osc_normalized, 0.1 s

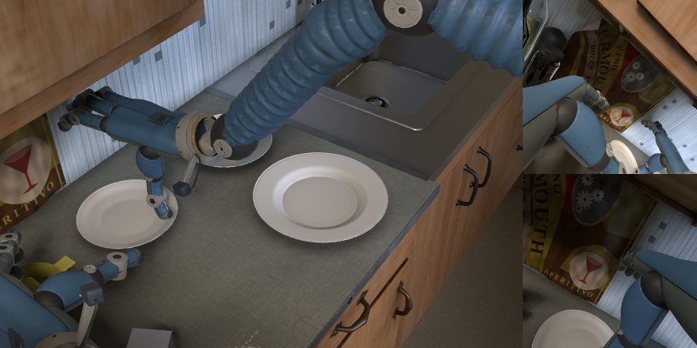R 994 -110 104, 52 11 -85, 85 5 52, 154, tips 26 -52 172, 37 200 172, 7 201 173, -22 202 168. L 785 149 230, 41 -86 -31, -90 -44 2, 154, tips 26 17 196, 37 -167 199, 7 -168 200, -22 -169 194. Camera 146 509 939, 47 -60 -65, -80 -60 -3

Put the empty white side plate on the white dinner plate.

[-0.022, 0.011, -0.057, -0.027, 0.104, 0.028, -1.00, 0.000, 0.000, 0.000, 0.000, 0.000, 0.000, 0.000, 0.000, 0.000, 0.000, 0.000, 0.000, 0.002, -0.001, -0.001, 0.000, 0.000, 0.000, -1.00, 0.000, 0.000, 0.000, 0.000, 0.000, 0.000, 0.000, 0.000, 0.000, 0.000, 0.000, 0.000]
